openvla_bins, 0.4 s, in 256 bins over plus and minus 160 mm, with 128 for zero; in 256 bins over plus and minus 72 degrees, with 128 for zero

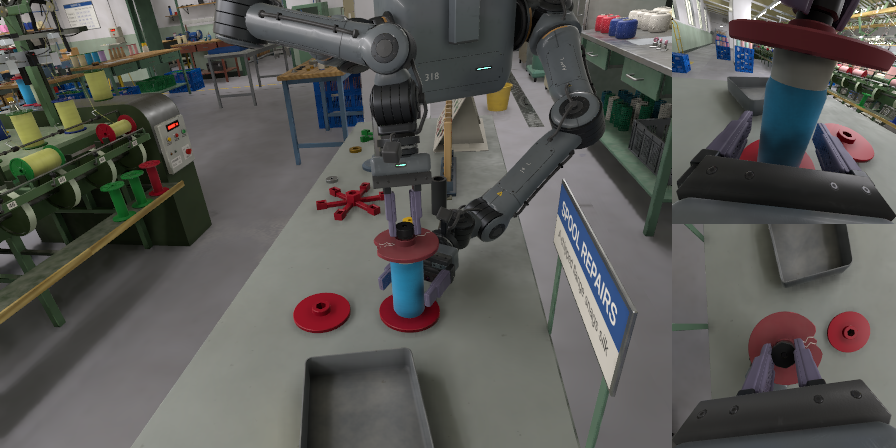R 117 6 725, 10 98 19, -99 9 9, 30. L 129 118 777, -60 51 -61, -78 -21 59, 85. Base. Camera 544, -12 -88 -47

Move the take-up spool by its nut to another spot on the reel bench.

128 129 128 128 128 128 127 127 129 127 128 129 128 122 128 128 128
